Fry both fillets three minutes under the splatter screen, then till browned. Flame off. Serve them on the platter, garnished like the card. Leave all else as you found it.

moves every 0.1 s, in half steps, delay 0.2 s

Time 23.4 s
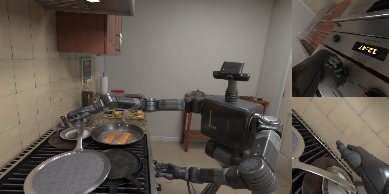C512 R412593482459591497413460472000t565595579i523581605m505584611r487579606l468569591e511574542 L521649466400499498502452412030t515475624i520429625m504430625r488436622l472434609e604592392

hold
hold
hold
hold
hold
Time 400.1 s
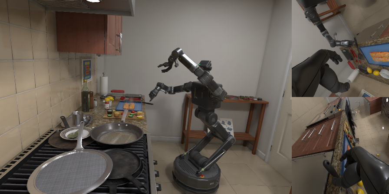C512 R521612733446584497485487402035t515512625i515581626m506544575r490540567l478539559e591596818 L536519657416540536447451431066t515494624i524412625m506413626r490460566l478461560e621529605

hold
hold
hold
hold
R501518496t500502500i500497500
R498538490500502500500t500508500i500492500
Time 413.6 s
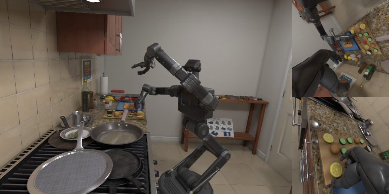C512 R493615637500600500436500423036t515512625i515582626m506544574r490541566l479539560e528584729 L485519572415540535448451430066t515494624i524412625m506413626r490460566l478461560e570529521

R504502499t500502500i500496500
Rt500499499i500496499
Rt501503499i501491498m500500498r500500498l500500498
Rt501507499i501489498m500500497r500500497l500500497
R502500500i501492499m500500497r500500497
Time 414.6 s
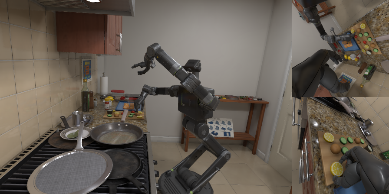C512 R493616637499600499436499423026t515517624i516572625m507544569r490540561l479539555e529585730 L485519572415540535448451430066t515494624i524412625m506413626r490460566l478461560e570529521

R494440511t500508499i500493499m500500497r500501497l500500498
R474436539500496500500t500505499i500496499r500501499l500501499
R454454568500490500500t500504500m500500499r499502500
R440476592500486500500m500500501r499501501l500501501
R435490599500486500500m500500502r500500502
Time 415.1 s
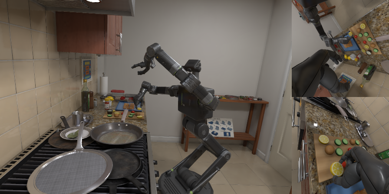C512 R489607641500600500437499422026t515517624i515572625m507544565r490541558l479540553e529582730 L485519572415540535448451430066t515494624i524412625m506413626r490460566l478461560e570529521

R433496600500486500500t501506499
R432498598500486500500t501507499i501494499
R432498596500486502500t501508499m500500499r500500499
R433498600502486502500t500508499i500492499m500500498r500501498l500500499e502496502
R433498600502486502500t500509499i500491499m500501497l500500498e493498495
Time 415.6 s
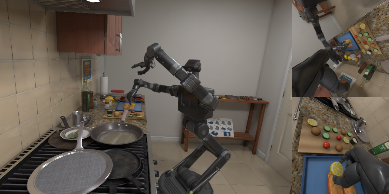C512 R473605665500600499447499415026t515517624i515572625m507544567r490541560l478541554e538577738 L485519572415540535448451430066t515494624i524412625m506413626r490460566l478461560e570529521

R434496597502486502500i501491499r500501498l500501498
R432498598502486502500r499501498
R432496598502486500500t500507499i501492499m500500499
R430500598500486500500i501493499
R438508593500486502500t501506499i501494499
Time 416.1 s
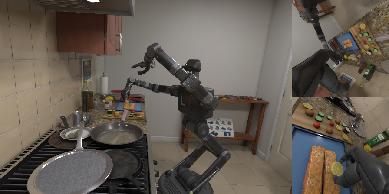C512 R456605690500600500457499410026t515518624i515572626m507545564r490543557l478542552e535577736 L485519572415540535448451430066t515494624i524412625m506413626r490460566l478461560e570529521

R452534570502490502500t501504499i501495499m500499502r500499501l501499501
R472556543502494502500i500496499r500499502l501499502
R489558518t500507499i500495499m500499503
R499542508
R502518500t500505500i501496500r500500501
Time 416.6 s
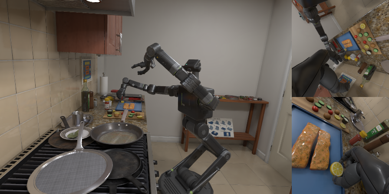C512 R444613708500600499465499406026t515517624i515572625m507544565r490542558l478541553e524580726 L485519572415540535448451430066t515494624i524412625m506413626r490460566l478461560e570529521

R504506499502500500500m500500501l500500501
hold
R502500498m500500501r500499501
hold
Rt500503500i500498500
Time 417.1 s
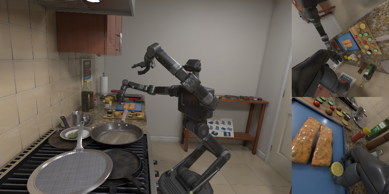C512 R444617708500600499465499406026t515517624i515572626m507544567r490542559l478541554e524581726 L485519572415540535448451430066t515494624i524412625m506413626r490460566l478461560e570529521

R502502498502498500500t500501500i500501500r500501499
R502500498t500499500m500500499
Rt500499500i500502500
R501480496t500498500i500503500
R501446492t500498500i500504500
R499426466500506500500t500492500i500511500m500500503r500500502l500500502e491472497
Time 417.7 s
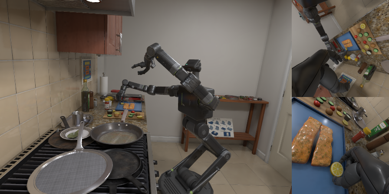C512 R443617708500600500466500406028t515515624i515573626m507544567r490542559l478541554e523581725 L485519572415540535448451430066t515494624i524412625m506413626r490460566l478461560e570529521

R495438430500514500500t500490500i500513500m500500505r500499504l501498503
R490466400502520500500t500493500m500500506r500499504
R486486385500524500500t500498500i500504500r500498503l501499503
R485496379500526500500m500500502r500499503
R485498379500526500500m500500501r500500502
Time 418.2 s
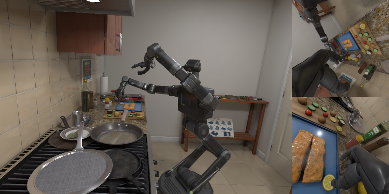C512 R442606697500600501459501409044t515506625i515587626m507543572r490541563l479539557e522578724 L485519572415540535448451430066t515494624i524412625m506413626r490460566l478461560e570529521

R485496379498524500500l500500501
R485496381498524502500r500500501
R488498382500526502500
R487498381500526500500
R485500381500526500500e464498437
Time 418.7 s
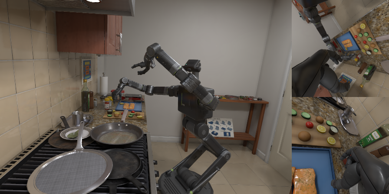C512 R437605668500600500441500419044t515506625i515588626m507543574r490540566l479539559e517581717 L485519572415540535448451430066t515494624i524412625m506413626r490460566l478461560e570529521

R486504383500524500500e465496433
R489518403500520502500
R494540436498514502500
R500544472
R503528491
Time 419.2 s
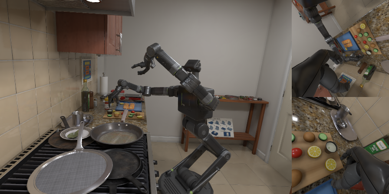C512 R433607640501600501426501433044t515506625i515588626m507543574r490540566l479539559e509581702 L485519572415540535448451430066t515494624i524412625m506413626r490460566l478461560e570529521

hold
hold
R502496500
R502498500t500501500i500499500
R502504500t500507500i500494500
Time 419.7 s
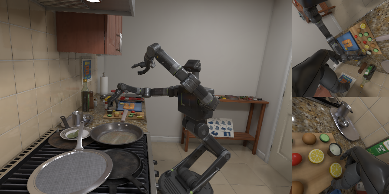C512 R433613636500600500424500435044t515506625i515588626m507543574r490540566l479539559e509584701 L485519572415540535448451430066t515494624i524412625m506413626r490460566l478461560e570529521

R502508500t500511500i500490500
R500510502500502500500t500510500i500490500
Rt500504500
R502502500t500503499i500495499r500500499l500500499
R504500497t500499500r500501500l501500500
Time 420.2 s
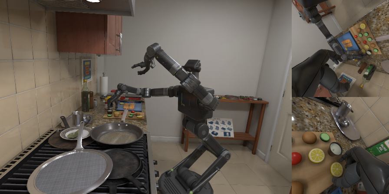C512 R432615636500600500424500435030t515515625i515579626m507543574r490540566l479539559e509585701 L485519572415540535448451430066t515494624i524412625m506413626r490460566l478461560e570529521

Rt500503500i500497500r500500501
Ri500496500r499500500
R502500500t501508499i501493499m500500497r500500497l500500498
Rt501508499i501492499
Rt501510499i501491499m500500497r500500497l501500497
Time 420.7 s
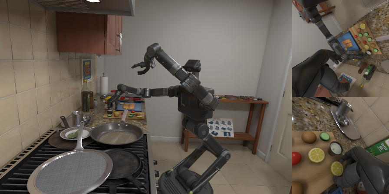C512 R432616636500600500423500436026t515517625i515574625m507543574r490540566l479539559e509585701 L485519572415540535448451430066t515494624i524412625m506413626r490460566l478461560e570529521

Rm500500497r500500497l501501497
Ri501491499m500500497r500500497
R504496499m500500497r500500497l500500498
R504470501t501507499m500500497r500500497l500500498
R506442511502498500500t500506499i500493499m500500497l500500498
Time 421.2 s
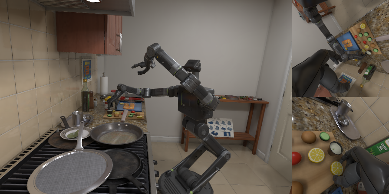C512 R432616636500600500423500436024t515519625i515573626m507544568r490540561l479540555e509585701 L485519572415540535448451430066t515494624i524412625m506413626r490460566l478461560e570529521

R511432543500494500500t500504499i500495499m500501498r500501499l500501499
R518450578500490500500t500503499i500496499m500501500r500502500l500501500
R521474606500486500500t500503500i501497500m500500502r500501501l500500502
R524490614500484500500t500505499i501496499m500499503r500500502
R524496616500486500500t500509499i501492499m500500501r500500501l500500501e541492570
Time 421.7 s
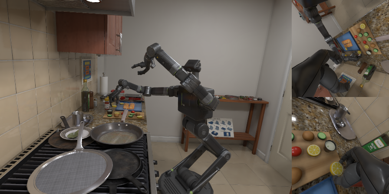C512 R434605647500600500426500432026t515518624i515573625m507544565r490541559l479541553e510582705 L485519572415540535448451430066t515494624i524412625m506413626r490460566l478461560e570529521

R524496616500486500500m500501498r499501498l500501498
R524496612500486500500t501510499i501491499m500500497
R524498614500484498500i501491498m500500497r500501497
R524500614500484500500t501507499i501492498l500501499
R523510610502486500500t500505499i500494499m500501500l501500500
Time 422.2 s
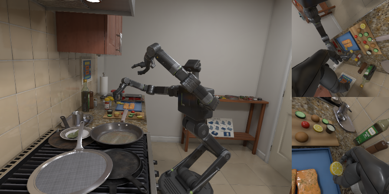C512 R440605675500600500435500424024t515519624i515573626m507544565r490542558l478541553e520580722 L485519572415540535448451430066t515494624i524412625m506413626r490460566l478461560e570529521

R517534580502490500500i500495499m500500502r500500501
R511556547t501509499i501492499
R507558517m500500499
R505542505t501510499i501491499r500500499l500500499
R502518498t501509499
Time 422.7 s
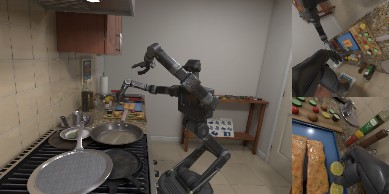C512 R444613695500600500442500418025t515519624i515572625m507544566r490542558l479541553e528581730 L485519572415540535448451430066t515494624i524412625m506413626r490460566l478461560e570529521

Rt501507499i501492499
Rt500505499i500494499m500500501
Rt500504499i501495499m500500502r500500501l500500501
R502498500t500503499i501496499m500499503r500499503l500499502
R502500500500498500500t500502500i500498500m500500501r500500501l500500501
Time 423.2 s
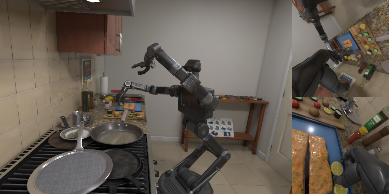C512 R444617695500600500442500418025t515518624i515572626m507545564r490542557l478541552e529582731 L485519572415540535448451430066t515494624i524412625m506413626r490460566l478461560e570529521

Rt500501500i499500500m500500498r500500499l500500499
R504500497t500500501i500501500
R504498497500500500500t500499500i500502500
R503478495t500499500i500503500
R503442491t500498499i500504500
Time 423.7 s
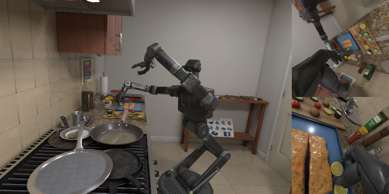C512 R444617695500600500443500418027t515516625i515573625m507544564r490542557l478541552e529582731 L485519572415540535448451430066t515494624i524412625m506413626r490460566l478461560e570529521

R503424467500498500500t500493500i500509500m500500504r500500502l501499502
R503440429500494500500t500489500i500512500m500500506r500499504l501499504e474486476
R504468394500492500500t500493500m500499507l500499503
R503486378500492500500m500500506r500498504
R505494376500492500500r500498503l500500502
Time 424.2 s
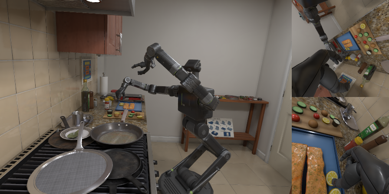C512 R444606686500600500445500417042t514508624i515585626m507544569r490541560l479540555e526580728 L485519572415540535448451430066t515494624i524412625m506413626r490460566l478461560e570529521

R505496378500492500500m500500502r500499503
R505496380500492502500m500500501
R505498378500492500500l500500502
R505498378498492500500r500501501
R503496376498492500500e463500431
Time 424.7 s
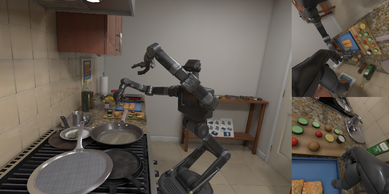C512 R444605657500600500451500413044t514506624i515588625m507544574r491539564l478540557e517582717 L485519572415540535448451430066t515494624i524412625m506413626r490460566l478461560e570529521

R503500378500492502500r500501501l501500501e464496427
R503502380500492502500
R505518400500492500500
R504540435
R503546469
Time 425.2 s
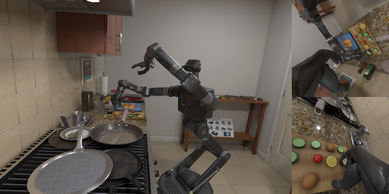C512 R444606627500600500457500410044t514506624i515588625m507544574r491540566l479540559e508582700 L485519572415540535448451430066t515494624i524412625m506413626r490460566l478461560e570529521

R503528491
hold
hold
R504496499
R504498499t500503500i500498500
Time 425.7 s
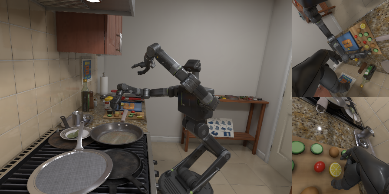C512 R444613621501600500458500409044t514506624i515588625m507544574r491540566l479540559e507585694 L485519572415540535448451430066t515494624i524412625m506413626r490460566l478461560e570529521

R502506498500500502500t500509500i500492500
R500512498t500512500i500488500
R502514500t500511500i500488500
R502508500t501502500i501497500
R502504500t501506499i501494499m500500498r499500498l500500498
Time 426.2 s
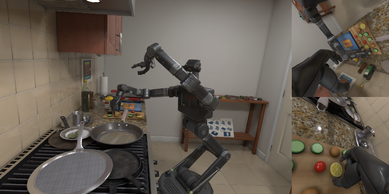C512 R444615621500600500458500409030t514516624i515578626m507544574r491540566l479540559e507586694 L485519572415540535448451430066t515494624i524412625m506413626r490460566l478461560e570529521

Rt501507499i501493499m500500497r500500497
R502502500t501508499i501492499m500500497r500500497l500500497
Rt501508499i501492499m500500497r500500497
Rm500500497r500500497l501501498
Ri500492499m500500497r500500497l501501498
Rt500508499m500500497r500500497l500501498
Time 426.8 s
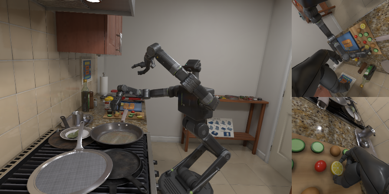C512 R444616621500600500458500409024t515519624i516574625m507544570r490540562l479540556e507587694 L485519572415540535448451430066t515494624i524412625m506413626r490460566l478461560e570529521

R504496499
R503470504m500500497r500501497l500500498
R502442514500502500500
R501434546498504500500m500500497l500501498
R503452583500508500500
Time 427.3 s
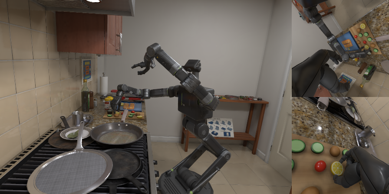C512 R444613621500600500458500409024t515520624i515574625m507544565r491541558l479541553e507586694 L484519572415540535448451430066t515494624i524412625m506413626r490460566l478461560e570529521

R503476611500508500500m500501499r499501499e528488575
R502490617500510500500
R501498621500510500500
R502498617500510500500
R502496615500508500500
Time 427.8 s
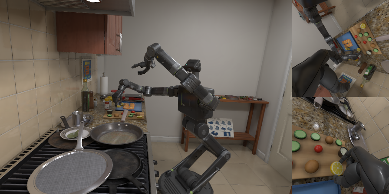C512 R444605644500600500452499412024t515520624i515574625m507545563r490542556l478542551e511582707 L485519572415540535448451430066t515494624i524412625m506413626r490460566l478461560e570529521

R502498617502508500500
R500500619502510500500
R501508611500510500500
R501534583500508500500
R502558550e526506526
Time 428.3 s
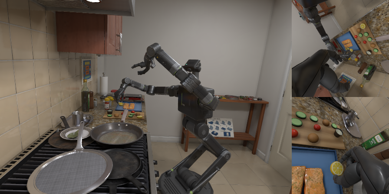C512 R444605673499600500445500416024t515520624i515574625m507545563r490542556l478542551e521581722 L485519572415540535448451430066t515494624i524412625m506413626r490460566l478461560e570529521

R503560520
R503540506
R502520500
hold
hold
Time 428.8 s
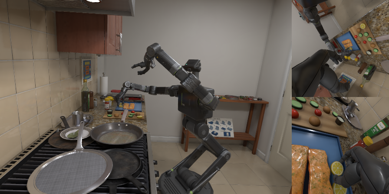C512 R444617682500600500443500418024t515520624i515574625m507545563r490542556l478542551e527583729 L485519572415540535448451430066t515494624i524412625m506413626r490460566l478461560e570529521

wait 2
R502502498t500504500i501496500
R504502497502502498500t499500500i500500501
R504500497t500499500i500501500
R504494497t500499500i500502500
R503466495t501498500i500503500
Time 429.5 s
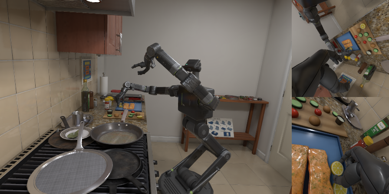C512 R444617682500600500443500418025t514519624i515574626m507545563r490542556l478542551e527583728 L485519572415540535448451430066t515494624i524412625m506413626r490460566l478461560e570529521

R508436489500498500500t500497500i500503500
R526428461t500492500i500508500m500499504r500499504l500498502
R548450432500496500500t500490500i500510500m500498507l500499503
R561476411500494500500m500498507r500499507l501498506
R564488405500494500500m500500506
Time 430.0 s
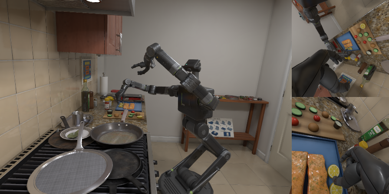C512 R445608679500600500443500418032t514515624i515579626m507545564r490541557l478541552e526581728 L484519572415540535448451430066t515494624i524412625m506413626r490460566l478461560e570529521

R564498403500494500500m500501504r500500504l500500503
R564498403500494500500r500500502l500500502e488502488
R564498403500492500500m500500502r500500502e485502484
R565496401500492500500
R566496403500494500500l501500501
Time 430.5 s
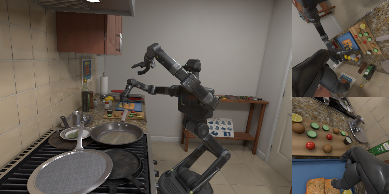C512 R460606657500600501447501415044t515507624i515587626m507544573r490540564l478540558e525581727 L485519572415540535448451430066t515494624i524412625m506413626r490460566l478461560e570529521

R566498405500494498500
R566498403498494498500
R566498403498494500500
R564498405500494500500
R564498405500494500500
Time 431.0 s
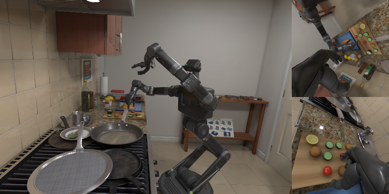C512 R475605633501600500452501412043t515507624i515587626m507543574r490540566l479539559e519584719 L485519572415540535448451430066t515494624i524412625m506413626r490460566l478461560e570529521

R564504405500492500500e463506433
R561512410
R545530436500496500500
R525544466
R510536488
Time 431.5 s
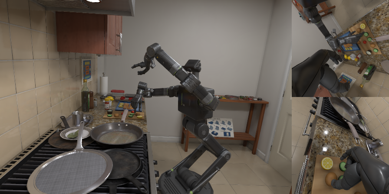C512 R490607610500600501457501410043t515507624i515587626m507543574r490540566l479539559e510586704 L485519572415540535448451430066t515494624i524412625m506413626r490460566l478461560e570529521

R504516497
hold
hold
hold
R504504501498498500500t500506500i500496500
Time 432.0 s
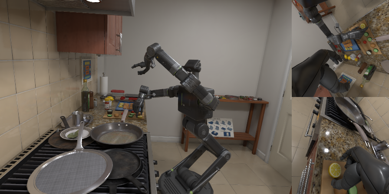C512 R493613606500600500457501410043t515507624i515587626m507543574r490540566l479539559e510590701 L485519572415540535448451430066t515494624i524412625m506413626r490460566l478461560e570529521

R504512501498498502500t500512500i500490500
R504512501t500512500i500489500
R502508502t500504500i500494500
Rt501503500i501496500m500500499r500500499l500500499
R502502500t501508499i501491499m500500497r500500497l500500497
hold
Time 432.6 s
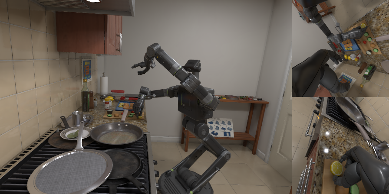C512 R493615606500600500458499409027t515518624i515577626m507543574r490540566l479539559e511591702 L485519572415540535448451430066t515494624i524412625m506413626r490460566l478461560e570529521

R502500500t500509499i500491499m500500497r500500497l501500497
R502502500t500509499i501491498m500500497r500500497
Ri501491498m500500497l501501498
Rm500500497r500500497l500500498
R502496502
R500472502t500509499m500500497r500501497l500500498
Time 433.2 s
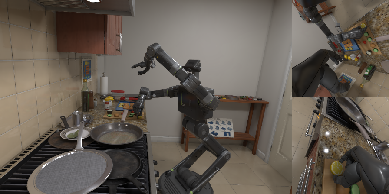C512 R493616606499600500458499409024t515520624i515574625m507543569r490540561l479540555e511591702 L485519572415540535448451430066t515494624i524412625m506413626r490460566l478461560e570529521

R495446509
R475436532500502500500i501492499m500500497r500501498l500501498
R455450562500504500500
R438472583500506500500
R433490589500508500500m500501499r500501499l500501499
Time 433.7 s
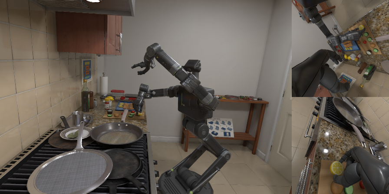C512 R492608608500600500458500409023t515520624i515574625m507543565r490541558l479540552e510587703 L485519572415540535448451430066t515494624i524412625m506413626r490460566l478461560e570529521

R431498590500508500500
R429498590500508500500e530486550
R431498588500506500500
R431498588500506502500
R433498587500508502500
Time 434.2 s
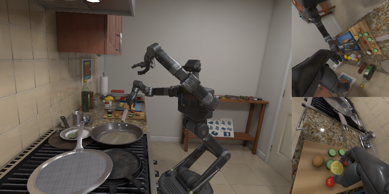C512 R475605629500600499452500412024t515520624i515574625m507544563r490542556l478542551e517584717 L485519572415540535448451430066t515494624i524412625m506413626r490460566l478461560e570529521

R431496588500508502500
R433498587502508500500
R431498590502508500500
R432502585500508500500
R436512583500506502500
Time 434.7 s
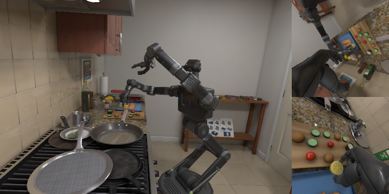C512 R457605652500600500447500415024t515520624i515574625m507544563r490542556l478542551e522582723 L485519572415540535448451430066t515494624i524412625m506413626r490460566l478461560e570529521

R453536560500504502500
R475556534
R492556511e507512505
R500538502
R504516497
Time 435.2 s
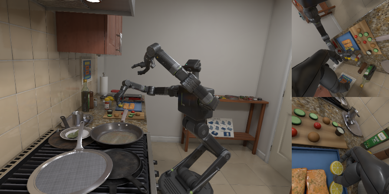C512 R444612669500600499443499418024t515520624i515574625m507544563r490542556l478542551e522584723 L485519572415540535448451430066t515494624i524412625m506413626r490460566l478461560e570529521

R504504497
hold
hold
R504502499500502498500t501506499i500493499r500501500
Rt500502500i500498500
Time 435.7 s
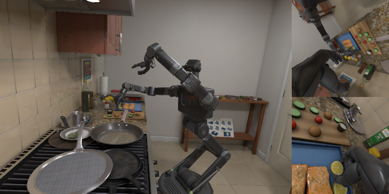C512 R444617669499600500443499418024t514520624i515574625m507544563r490542556l478542551e523584724 L485519572415540535448451430066t515494624i524412625m506413626r490460566l478461560e570529521

R506500501502502498500t500499500i500501500r500499500
R506494499t500498500r500499500
R506466497t500498500i500502500
R506436489500498500500t500498500i500502500
R520430460500488502500t500494500i500505500m500500502r500500501l500499501
